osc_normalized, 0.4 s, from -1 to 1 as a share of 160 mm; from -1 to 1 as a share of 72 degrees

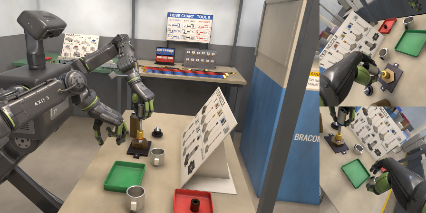R 376 -231 177, 0 0 -100, 92 39 0, 39, tips 14 19 124, 24 74 125, 6 74 125, -10 40 66, -21 39 60. L 434 43 160, 0 0 -100, -86 50 0, 22, tips 15 -27 124, 24 -65 126, 6 -63 126, -10 -43 56, -22 -42 51. Base. Camera 581 -942 572, -7 94 -35, 99 10 6

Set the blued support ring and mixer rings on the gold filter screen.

[0.000, 0.000, 0.000, 0.000, 0.000, 0.000, 0.17, 0.000, 0.000, 0.000, 0.000, 0.000, 0.000, 0.000, 0.000, 0.000, 0.000, 0.000, 0.000, 0.000, 0.000, 0.000, -0.004, 0.001, -0.044, 0.000, 0.000, 0.000, 0.86, 0.001, 0.009, 0.001, 0.000, 0.000, 0.000, 0.000, 0.000, 0.000, 0.000, 0.000, 0.000, 0.000, 0.000, 0.000, 0.000, 0.000, 0.000]
